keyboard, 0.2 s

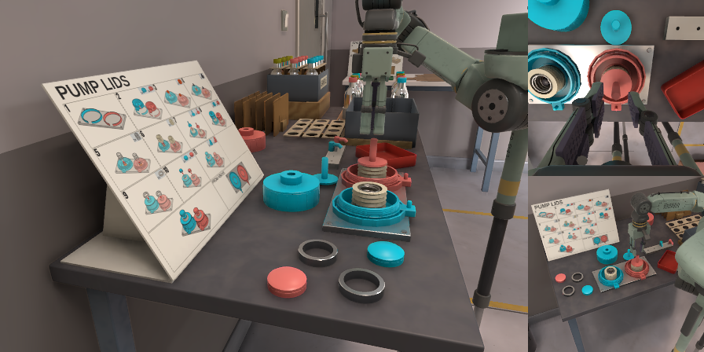R 218 174 758, 0 100 0, 30 0 96, 32. Base. Camera 315, -1 35 94, 100 2 0

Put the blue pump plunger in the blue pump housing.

> a18 f1 w5
